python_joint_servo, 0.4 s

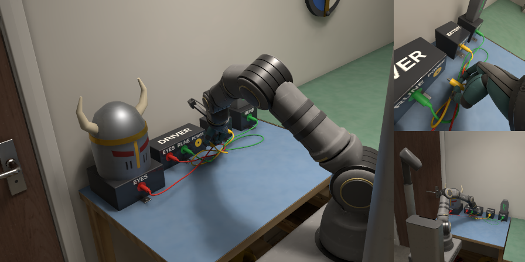R joints -26 42 -44 92 19 33 77, 586 -96 46, 34 31 -89, 8 -95 -30, 1, tips 16 29 90, 15 47 92, 6 37 53. Torso joints 539. Base. Camera -240 670 655, 68 -59 -44, -68 -73 -7
arm.servo_j([-0.446, 0.738, -0.762, 1.614, 0.332, 0.583, 1.345])
arm.gripper.move(0.001)
arm.move_thumb(0.016, 0.029, 0.090)
arm.move_index(0.015, 0.047, 0.092)
arm.move_middle(0.006, 0.037, 0.053)
torso.move(0.539)
base.move(0.000, 0.000, 0.000)

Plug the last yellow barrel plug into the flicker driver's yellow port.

arm.servo_j([-0.438, 0.828, -0.781, 1.501, 0.355, 0.651, 1.457])
arm.gripper.move(0.000)
arm.move_thumb(0.019, 0.052, 0.075)
arm.move_index(0.021, 0.024, 0.074)
arm.move_middle(0.006, 0.038, 0.052)
